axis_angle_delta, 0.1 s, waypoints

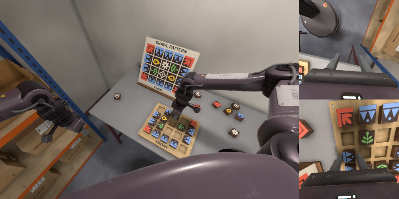R 428 -288 844, 0 0 -100, -69 73 0, 46. L 435 243 943, 0 0 -100, 59 80 0, 60. Base. Camera 127 -21 1517, 56 -17 -81, -28 -96 0

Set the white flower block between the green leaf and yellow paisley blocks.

right position: -0.2 -0.3 1.0; rotation: -0.27 -0.96 -0.05 0.5
left position: 0.0 -0.1 0.0; rotation: 0.17 -0.85 -0.49 0.1
base: 0.0 0.0 0.0
